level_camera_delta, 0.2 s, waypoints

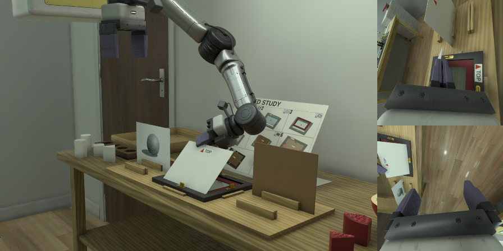R -142 -10 962, 3 100 1, -49 2 -87, 94. L 37 260 1270, -84 45 31, 55 71 44, 1. Base. Camera 1140, 0 16 99, 100 0 0

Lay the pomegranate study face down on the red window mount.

R500501500 L498499497501501500535 B500501500
